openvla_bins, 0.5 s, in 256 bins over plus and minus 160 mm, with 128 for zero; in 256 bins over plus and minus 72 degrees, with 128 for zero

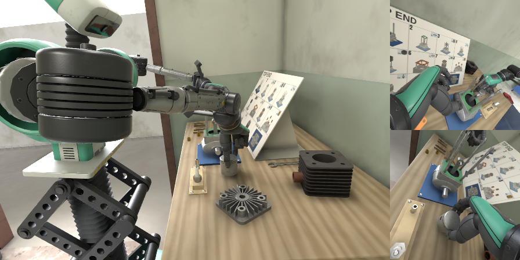R 107 85 676, 9 95 30, 35 -32 88, 44, tips 15 13 124, 24 74 125, 6 71 125, -10 40 59, -21 40 54. L 92 -112 901, -12 72 -68, -98 3 20, 13, tips 17 -27 106, 17 -67 108, 6 -44 74, -10 -40 66, -22 -39 59. Base. Camera 347, -9 -95 -30

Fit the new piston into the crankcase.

120 64 125 131 154 136 79 128 128 128 128 128 128 128 128 128 127 129 128 128 129 127 128 128 128 128 128 128 35 128 128 128 128 128 128 128 128 128 128 128 128 128 128 128 128 128 128
